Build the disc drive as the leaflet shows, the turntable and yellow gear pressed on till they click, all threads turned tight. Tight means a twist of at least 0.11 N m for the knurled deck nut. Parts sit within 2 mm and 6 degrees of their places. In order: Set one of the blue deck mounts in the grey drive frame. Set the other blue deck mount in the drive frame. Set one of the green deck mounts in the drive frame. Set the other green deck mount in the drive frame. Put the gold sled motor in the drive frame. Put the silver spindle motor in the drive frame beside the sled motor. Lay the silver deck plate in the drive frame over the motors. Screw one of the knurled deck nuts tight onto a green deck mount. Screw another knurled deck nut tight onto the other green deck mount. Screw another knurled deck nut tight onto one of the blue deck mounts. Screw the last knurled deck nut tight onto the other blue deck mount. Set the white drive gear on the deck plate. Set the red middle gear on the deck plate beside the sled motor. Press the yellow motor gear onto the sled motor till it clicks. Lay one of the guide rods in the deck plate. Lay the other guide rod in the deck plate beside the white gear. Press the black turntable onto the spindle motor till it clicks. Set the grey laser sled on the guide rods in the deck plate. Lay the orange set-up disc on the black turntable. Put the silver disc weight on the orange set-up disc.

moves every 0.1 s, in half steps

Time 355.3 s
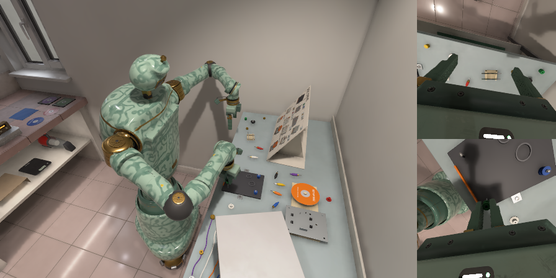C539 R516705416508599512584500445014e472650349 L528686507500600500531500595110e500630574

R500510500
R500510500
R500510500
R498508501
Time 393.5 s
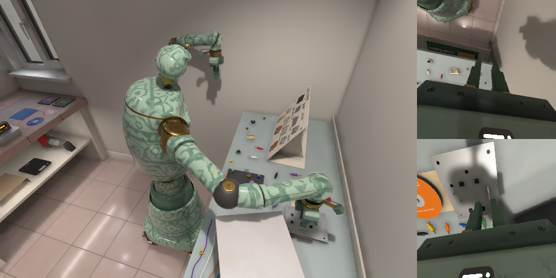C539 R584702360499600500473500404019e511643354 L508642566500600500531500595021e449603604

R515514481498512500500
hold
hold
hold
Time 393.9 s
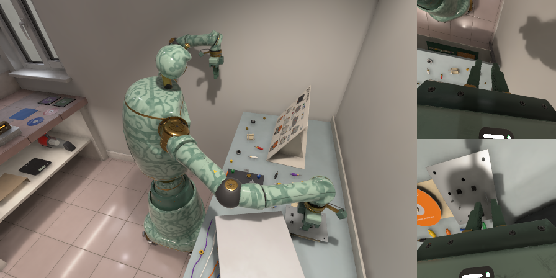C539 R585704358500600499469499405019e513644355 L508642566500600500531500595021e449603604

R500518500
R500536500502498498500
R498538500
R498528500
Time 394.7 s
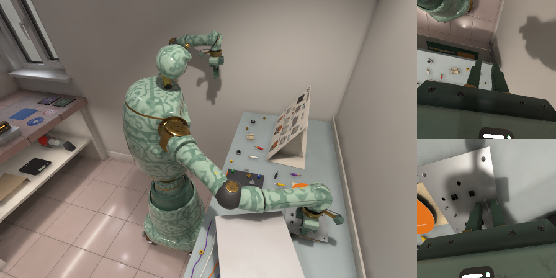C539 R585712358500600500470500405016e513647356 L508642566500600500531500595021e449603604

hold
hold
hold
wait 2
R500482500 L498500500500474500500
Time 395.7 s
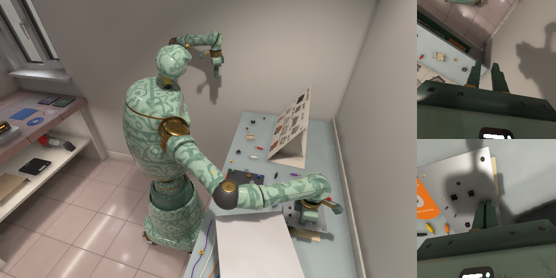C539 R582702363501600500477500403002e511644353 L509642566500600500484500599021e449602604

R443472577500476500500 L498500500498440498500e500504502
R437484588502474502500 L498500500500464500500
R434492592502474502500 L498500500500488500500
R434498592502474502500 L500500500500498500500
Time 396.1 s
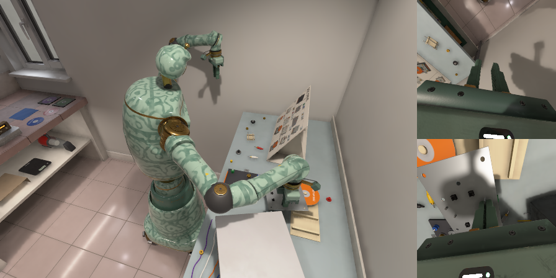C539 R569699381500600499495499400002e505641349 L509642566500600500462500593021e449603604

R434500592502474500500
R436500592502472500500
R438498595502472502500
R441498597502474502500e522504513
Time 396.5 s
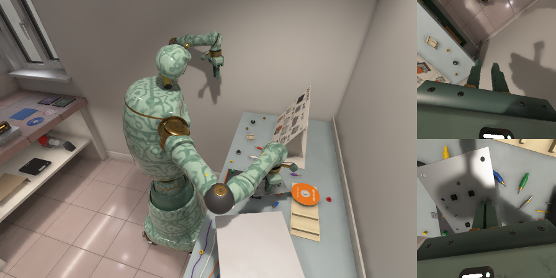C539 R556699401500600499515499401002e504642349 L509642566500600500462500593021e449603604

R446500601502474500500e532508522
R454500602502474500500e545512535
R464500605500472502500
R473500609500472500500
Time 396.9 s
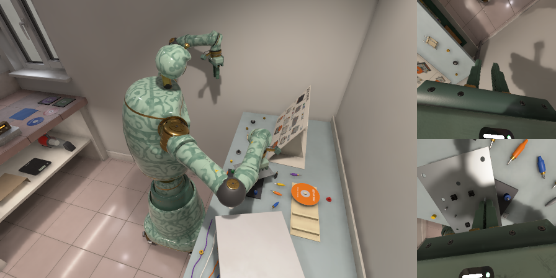C539 R547699422500600499534499406002e514644356 L508642566500600500462500593021e449603604

R481500611502474500500
R489498610502474500500
R500498609502474500500
R510498609502474500500
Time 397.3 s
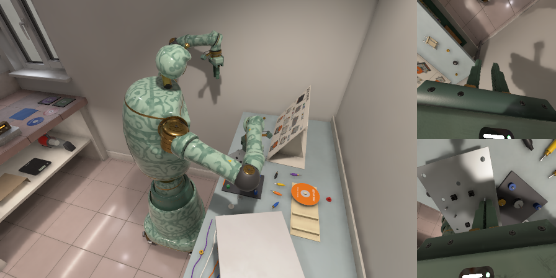C539 R546699446500600499552500414002e528648373 L509642566500600500463500593021e449603604

R516500608502474500500
R525500608502472498500
R531500606502472498500
R536498596502476498500
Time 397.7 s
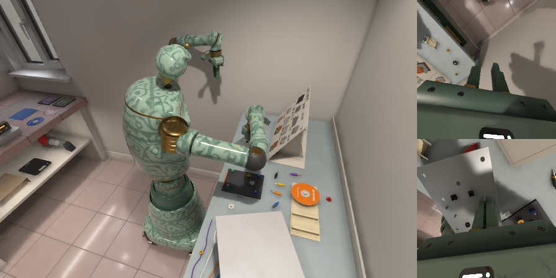C539 R551700466500600499566500425002e538648395 L509642566500600500462500593021e449603604

R536498586502478498500
R532498569502482498500
R527498553502486500500 L498498500
R516498528
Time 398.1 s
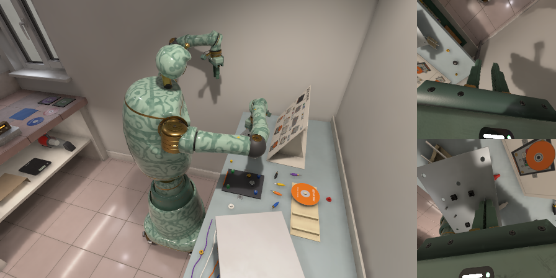C539 R558700482499600500576500435002e541646411 L509642566500600500463500593021e449603604

hold
R500498498500500498500
hold
B500500499
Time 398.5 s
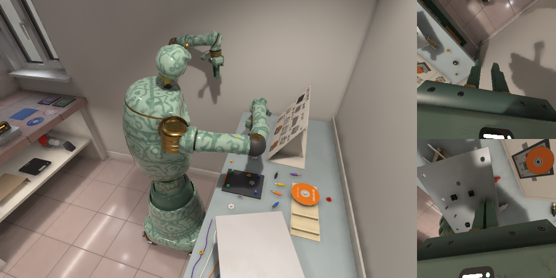C539 R558700482500600500576500435002e541646412 L509642566500600500463500593021e449603604

B499500493
B496501480
R498498500502500500500 B493502465
B490503451
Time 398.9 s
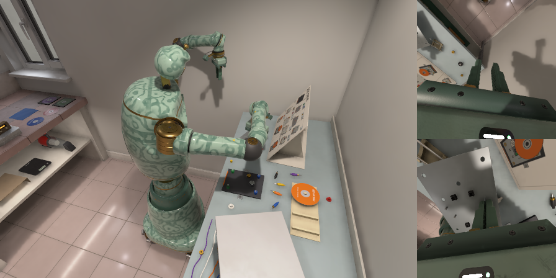C539 R556700473500600500571500430002e536646406 L513642560500600500469500595021e454603603

B488504440
B487505432
B486505427
B485505426
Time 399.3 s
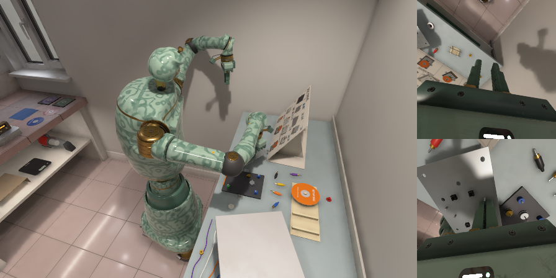C539 R549700449500600500555500417002e516646387 L524642543500600500489500599021e474603597

B485505427
B487505431
B489504439
B490503449
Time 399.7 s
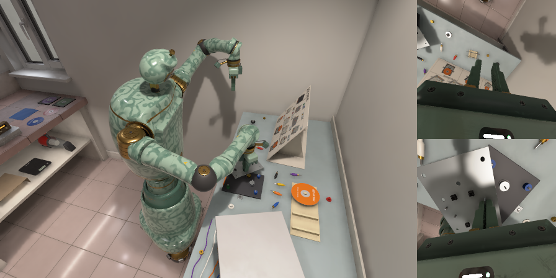C539 R537700427500600500538500408002e492646373 L531642524500600500509500600021e493603586

B492502462
B495501476
hold
hold
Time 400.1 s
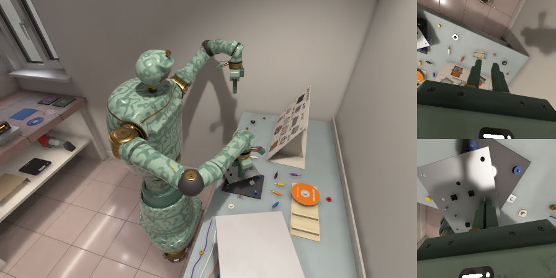C539 R532700421500600500533500405002e481646368 L532642518500600500515500599021e499603581

hold
hold
R497498499
hold
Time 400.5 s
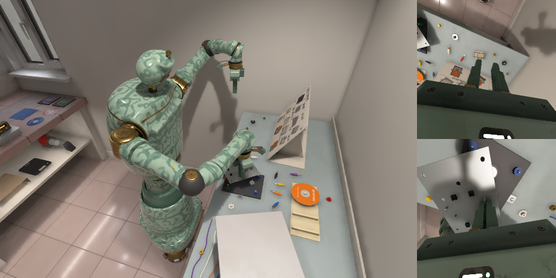C539 R532700421500600500533500406002e482646368 L532642518500600500515500599021e499603581

hold
hold
R498500501500518500500
R500502500500536500500
R501502502500542500500
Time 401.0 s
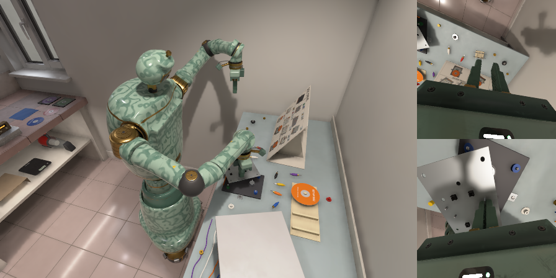C539 R532700421500600500520500402002e481647368 L532642518500600500515500599021e499603581

R501502502500542500500
R499502503500544500500
R500502500500544500500
R500502500500542500500
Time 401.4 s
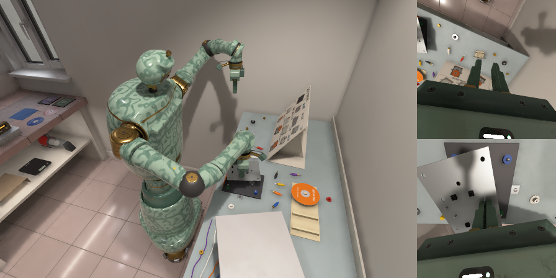C539 R532701421500600500488500401002e481649369 L532642518500600500515500599021e499603581

R500502500499540498500
R499500503499524498500
R498498501500508500500
hold
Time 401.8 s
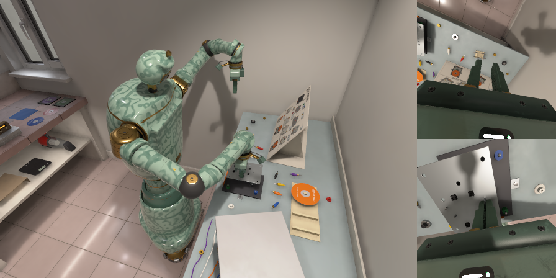C539 R532702421501600499470500405002e481651369 L532642518500600500515500599021e499603581

hold
hold
R499498496
R498500494
R496502493
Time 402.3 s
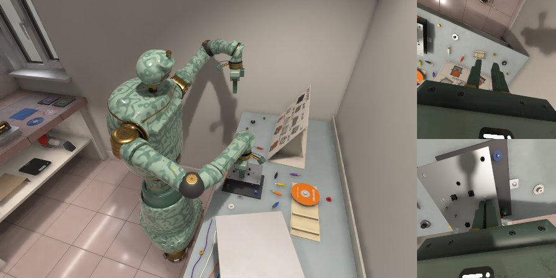C539 R532702420500600500470500405002e481651369 L532642518500600500515500599021e499603581

R496502493
R496502493
R496500493500502500500
R497500490
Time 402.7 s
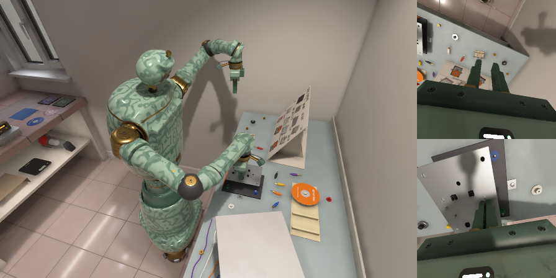C539 R532703419500600499470500405002e480651368 L532642518500600500515500599021e499603581

R497502490
R496502493
R496500493
R498500492
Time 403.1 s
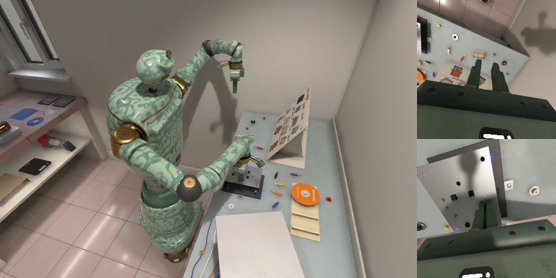C539 R531703417500600499469499405002e479651366 L532642518500600500515500599021e499603581

R498502492
R496502493
R495500491
R497500490
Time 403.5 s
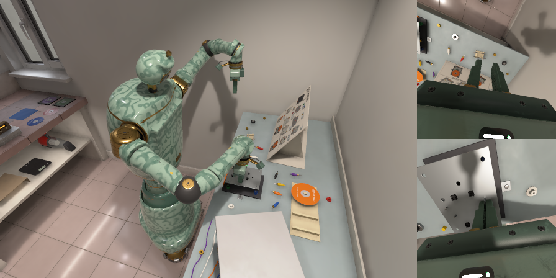C539 R530704415500600499469499405002e478652365 L532642518500600500515500599021e499603581

R498502492
R497504497
R497506499
R500506500
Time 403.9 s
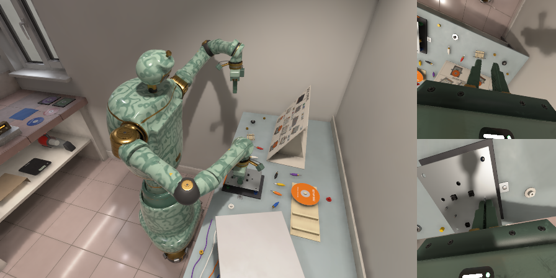C539 R530705414500600499469500405002e477652364 L532642518500600500515500599021e499603581

R500508500
R498508501
R498508501
R498506501
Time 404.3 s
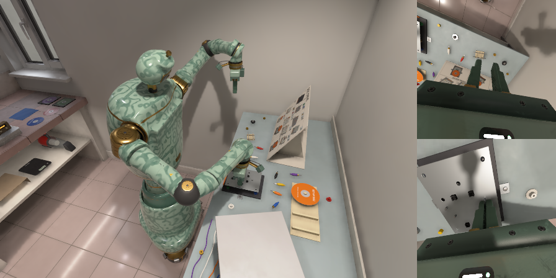C539 R530707414500600499469499405002e477653365 L532642518500600500515500599021e499603581

R498506501
R500506500
R500506500
R498504501
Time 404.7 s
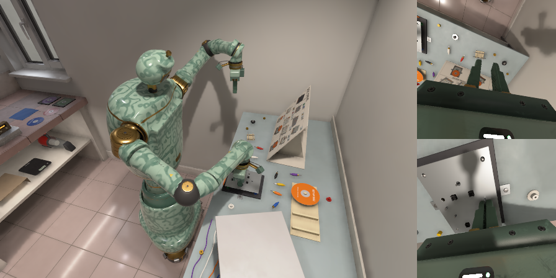C539 R530709414500600499469499405002e477654365 L532642518500600500515500599021e499603581

R498504501
R500506500
R500506500
hold
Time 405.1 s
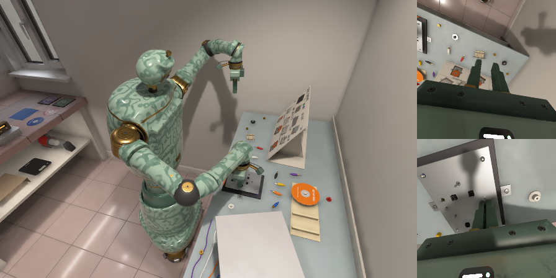C539 R530710414500600500469500405002e477655365 L532642518500600500515500599021e499603581

R498500501
hold
hold
R498502501500500500515
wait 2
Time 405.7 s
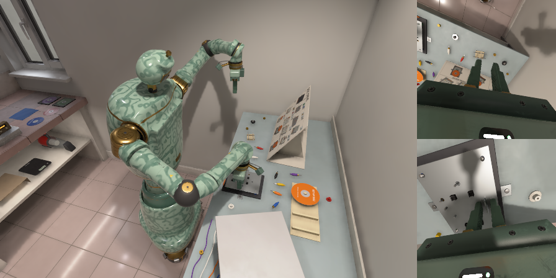C539 R530711414500600500469500405017e477655365 L532642518500600500515500599021e499603581

R500498500
hold
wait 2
R500482500
R499464496500498500500e501486496
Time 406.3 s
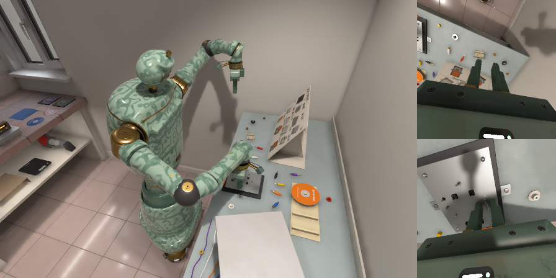C539 R530708414500600500469500405017e477655365 L532642518500600500515500599021e499603581

R496456480500480500500
R496462459500460500500
R492474435500444500500
R492484421500436500515
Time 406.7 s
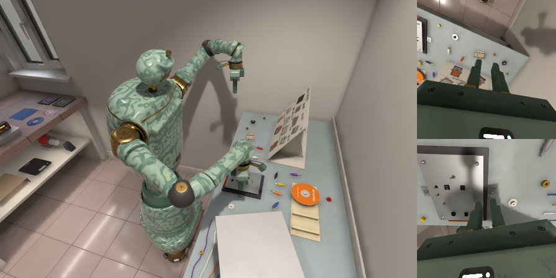C539 R529701404501600500500500400017e474649359 L532642518500600500515500599021e499603581

R490490415501434502500
R490496415501434502500
R492500414500434500500
R492504414500434500500
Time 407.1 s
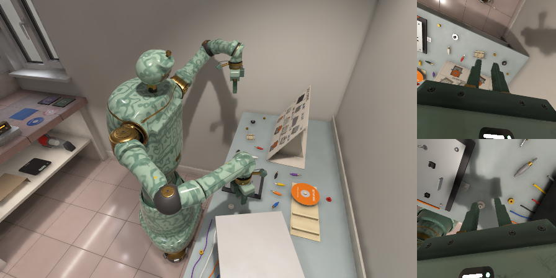C539 R528701386500600500547500412032e466643350 L532642518500600500515500599021e499603581

R491512419500434500500
R493520425500436500500
R495530443500446500500
R495536464500458500500
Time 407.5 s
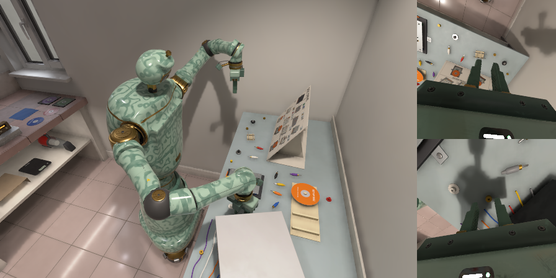C539 R526706372500600500579500439032e459642345 L532642518500600500515500599021e499603581

R497526484500476500500
hold
R500498500499498498500
hold
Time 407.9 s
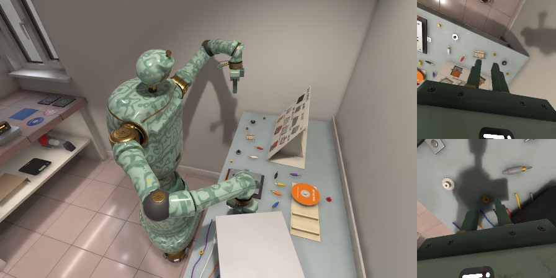C539 R526708370500600500584500446032e459643345 L532642518500600500515500599021e499603581

hold
R498518501
R496534501
R498536501
